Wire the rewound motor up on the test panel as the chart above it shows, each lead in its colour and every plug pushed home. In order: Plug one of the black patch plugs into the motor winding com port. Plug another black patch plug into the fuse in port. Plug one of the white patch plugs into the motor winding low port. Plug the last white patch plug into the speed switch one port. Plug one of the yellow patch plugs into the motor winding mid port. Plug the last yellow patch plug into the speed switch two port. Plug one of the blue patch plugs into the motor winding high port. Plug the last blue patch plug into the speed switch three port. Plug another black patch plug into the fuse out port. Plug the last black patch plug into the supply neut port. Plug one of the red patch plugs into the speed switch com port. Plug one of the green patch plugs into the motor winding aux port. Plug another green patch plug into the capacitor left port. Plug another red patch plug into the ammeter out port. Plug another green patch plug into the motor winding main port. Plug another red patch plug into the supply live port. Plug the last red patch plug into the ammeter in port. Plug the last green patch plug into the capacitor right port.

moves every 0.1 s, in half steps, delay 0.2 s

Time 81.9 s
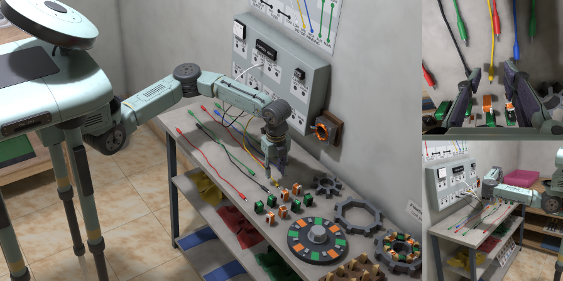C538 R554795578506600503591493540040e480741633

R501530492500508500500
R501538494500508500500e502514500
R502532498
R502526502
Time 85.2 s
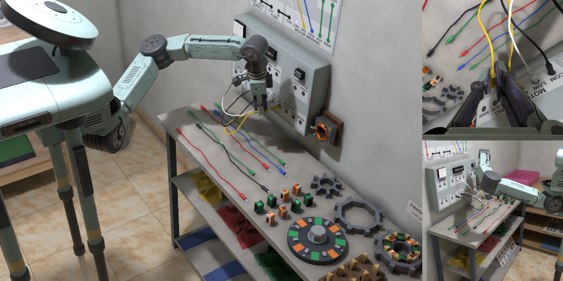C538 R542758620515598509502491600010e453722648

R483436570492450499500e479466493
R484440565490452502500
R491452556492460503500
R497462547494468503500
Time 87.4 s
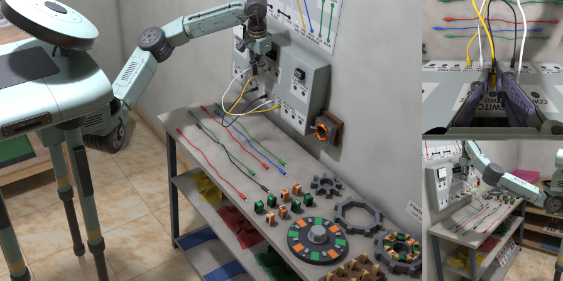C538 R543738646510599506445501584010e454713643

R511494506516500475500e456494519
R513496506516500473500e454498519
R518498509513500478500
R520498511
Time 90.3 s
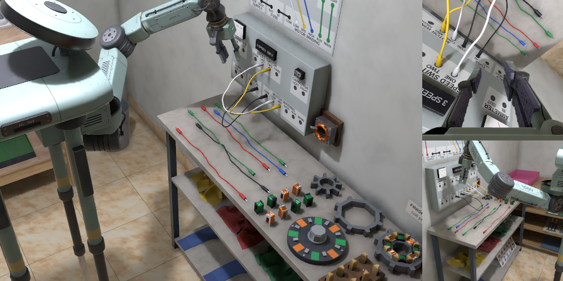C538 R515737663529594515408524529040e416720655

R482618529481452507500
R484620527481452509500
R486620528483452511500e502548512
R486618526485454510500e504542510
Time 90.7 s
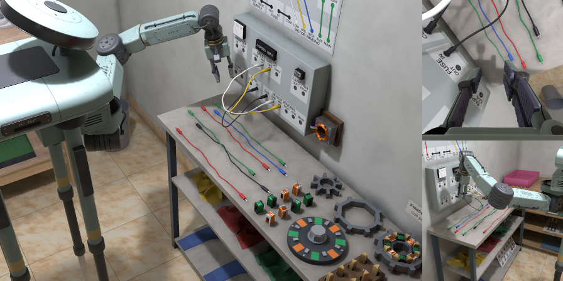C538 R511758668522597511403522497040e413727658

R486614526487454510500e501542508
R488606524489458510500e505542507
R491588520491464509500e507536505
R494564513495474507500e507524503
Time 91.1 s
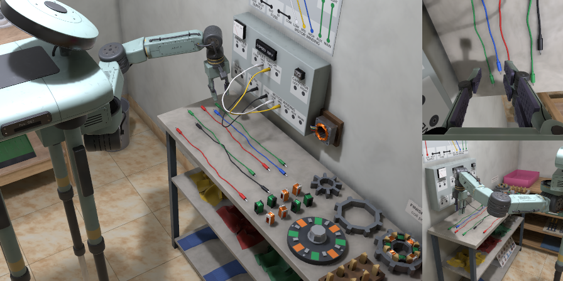C538 R508785674511599506409512460040e413739660

R495544509497484505500
R499526504498492502500
hold
R500502500
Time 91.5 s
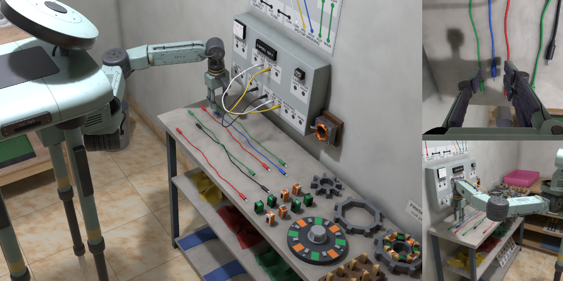C538 R507795676506600504415507448040e414742661

hold
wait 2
R500514498500496500479
R500528498500494500500
R500536498
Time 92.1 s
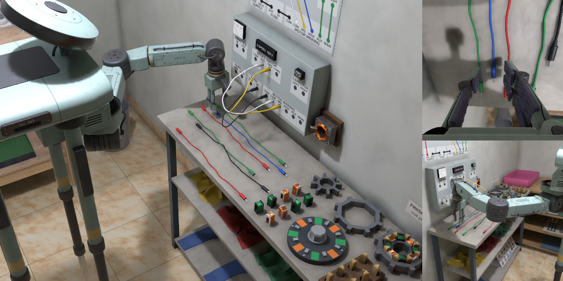C538 R507796676506600504415507448040e414744661

R502532500
R502524500
R502518500
R500510500
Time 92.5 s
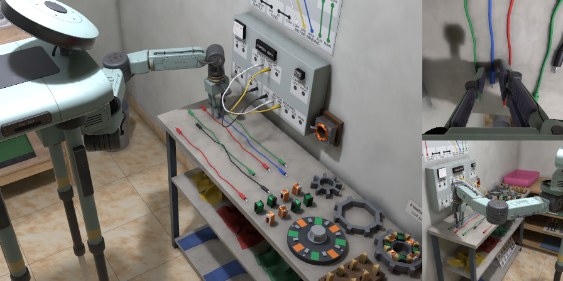C538 R507802676506600504416507446020e414747661

hold
R500502500500500500482
hold
hold
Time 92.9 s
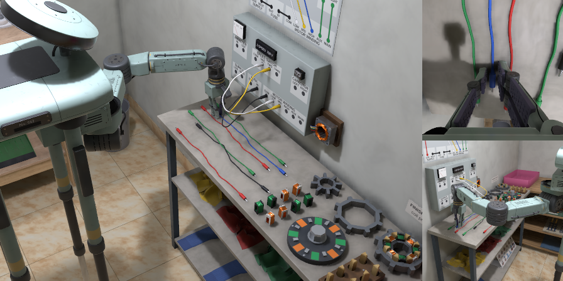C538 R508804676506600504416507446018e414748661

hold
hold
hold
hold
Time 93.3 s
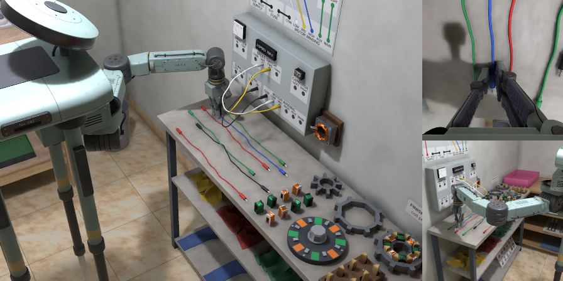C538 R508804676506600504416507446011e414748661

hold
R497486496
R491470491500504500500e492482499
R476454473498512498500e467476497
R460446454497522494500e449480496
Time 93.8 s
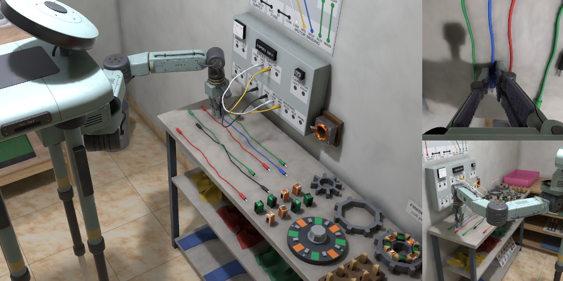C538 R508803676506600504416507446010e414748661

R444448430499530492500e430488493
R435448411501538492500e417490489
R431456397503540493500e423492486
R438462388505542493500e433494484
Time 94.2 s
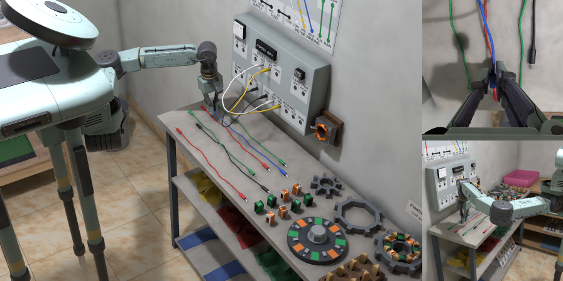C538 R500793667510599503410510457010e404744660

R455468383507544495500e460490488
R475470378510546498500e489480496
R503470378510548502500e537470506
R528470382511548504500e577464512
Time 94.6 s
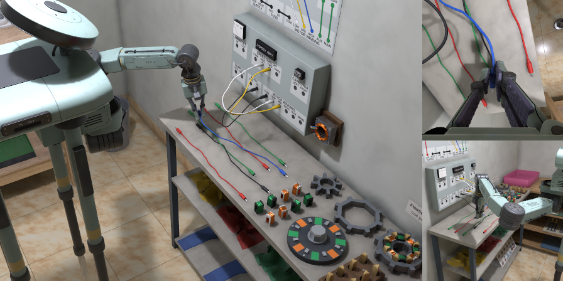C538 R488785645516599503402517486010e391742657

R551472387511548504500e609456511
R567474396511548504500
R583476410511548506500
R596478428509548507500
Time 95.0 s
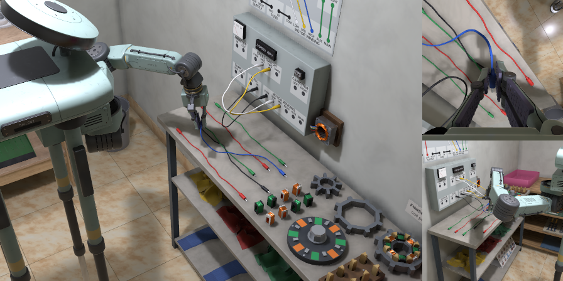C538 R494779619516599507404514524010e411732659

R612478450507548507500
R621478473507546507500e624480466
R624478501507542505500e604488466
R625478523505540503500e590496466
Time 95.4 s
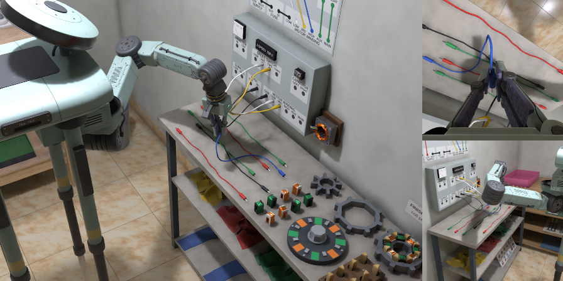C538 R512775606513599508415507552010e433728656

R620478542503538504500e576504468
R612478553502534502500e568504467
R591482553502528502500e552504472
R574484549500520500500e543502475
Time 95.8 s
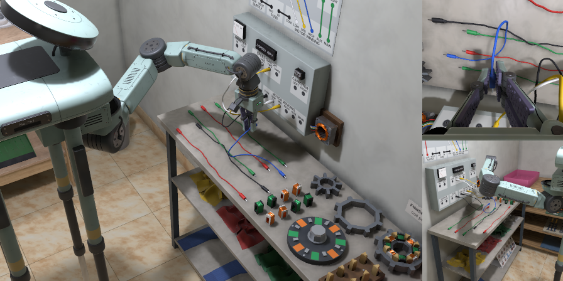C538 R537770609510599507433501575010e454726649

R550492537502512500500
R533496527
R515500516
R505500507500500498500
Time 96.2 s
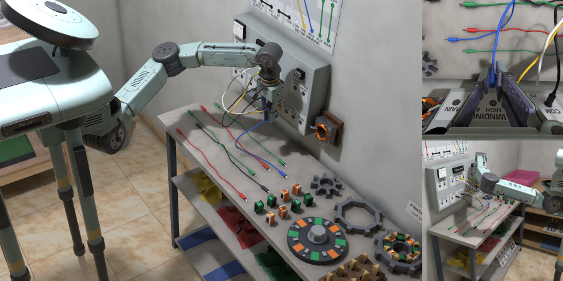C538 R553767618510599506446500584010e464727643

hold
hold
hold
R507500505
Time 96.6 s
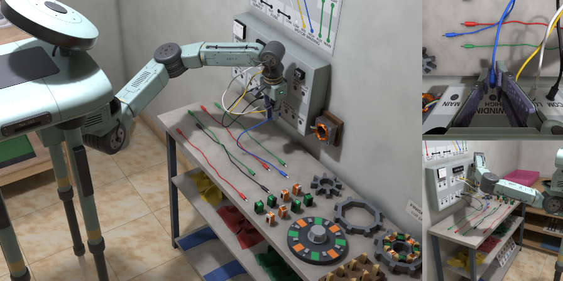C538 R555767620511599506446500584010e465727643

R516500512500498500500
R518502513
R518502511
R513496508505500493500
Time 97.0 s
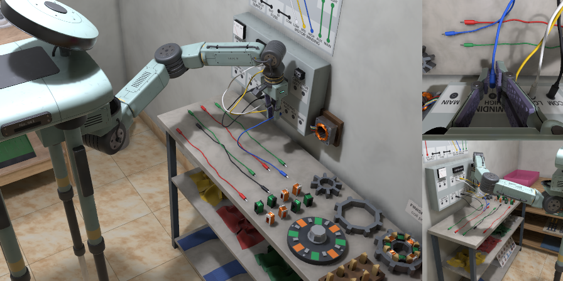C538 R557767621510599506446500584010e466728642

R511492506508500489500
R509492507511500482500
R513494508511500480500e480488511
R518498509510500484500
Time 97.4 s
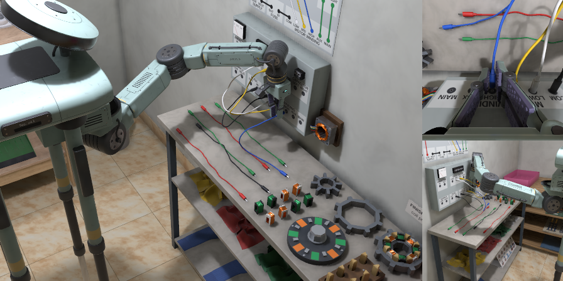C538 R558767623513599509446500584010e466728642

R522496513506500489500
R520498513
R516500510
R507500503
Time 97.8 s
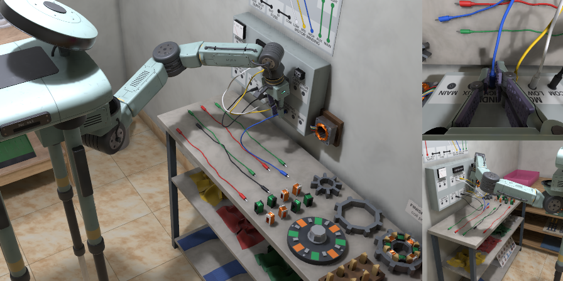C538 R560766623520597514446499584011e464726643

R500500500
hold
R500498500
hold
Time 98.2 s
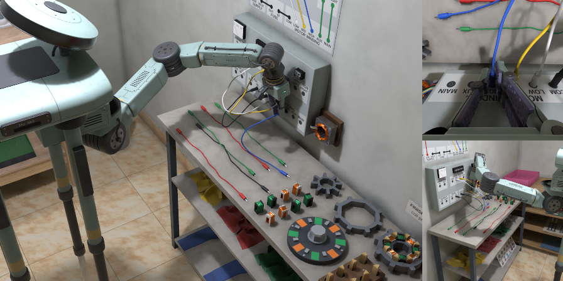C538 R560766624522596515446500584010e463727643

hold
R500498500500500498510
R500498500500500498508
hold
hold
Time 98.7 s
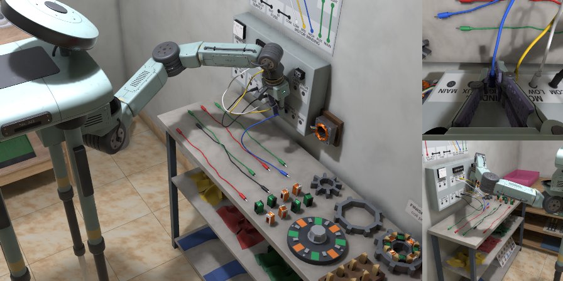C538 R560766624523596515445500584011e463727643

R498494498500500500505
R495478497
R494466487504508501500
R496462472507520505500
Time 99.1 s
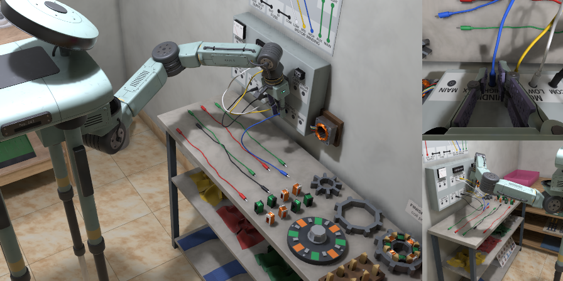C538 R560766624523596514445500584018e463727644

R503470457509534509516
R510482448512544512500e530482471
R515500443510550515500e536488468
R515514441508552515500
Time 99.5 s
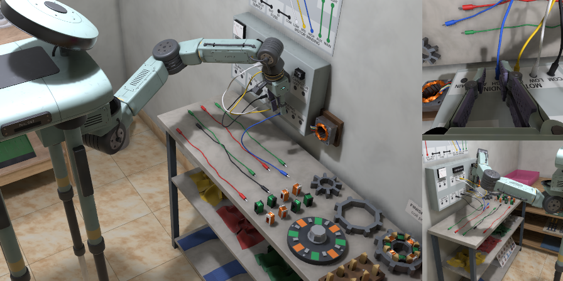C538 R560758617522596516461494592030e466722639

R514532445506554515500
R507548452504552515500
R502560459502552516500
R498568464502554514500e516532498
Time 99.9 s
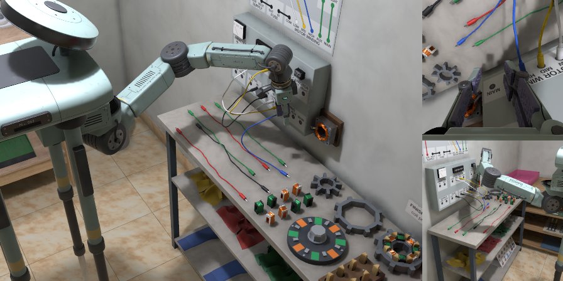C538 R563761607518597515493487599040e472723635

R497570468502554512500e512532500
R495570468500552512500e512536500
R495570468498552512500e516540498
R495572470498552512500e512538498
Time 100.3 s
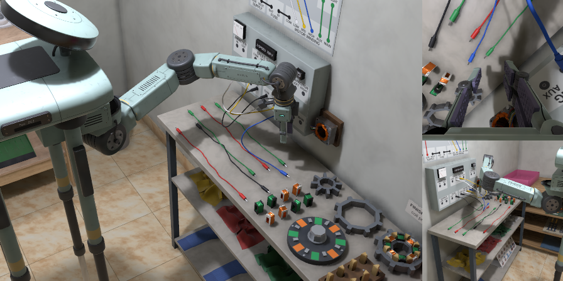C538 R563774599512599511531486594040e476730634

R496564474500546510500
R495552479499538506500
R497542482499530504500
R498530490499520504500
